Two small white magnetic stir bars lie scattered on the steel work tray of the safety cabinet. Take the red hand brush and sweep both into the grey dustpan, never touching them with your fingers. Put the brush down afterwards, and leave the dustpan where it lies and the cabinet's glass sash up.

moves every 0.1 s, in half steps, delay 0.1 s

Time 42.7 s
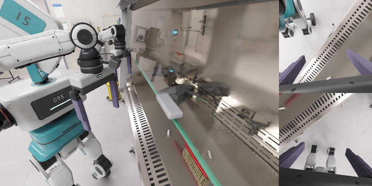C529 R467573343500600500446500416128e397520318 L473577446500600500553500585128e427527503

hold
R495500496 L496500495
R484500492 L490500490e507504502
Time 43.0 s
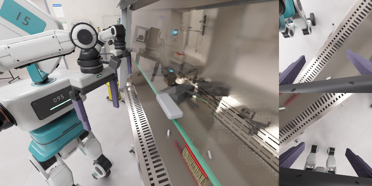C529 R466573343500600500446500416128e397520318 L473577445500600500553500585128e427527502

R465500479 L478500477e514506502
R443500467 L464500462e512500496
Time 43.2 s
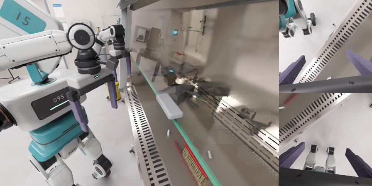C529 R463573341500600500447500415128e393519315 L471577443500600500553500585128e429528503

R430500460 L455500453e514496492
R426498458 L453500453e514490489
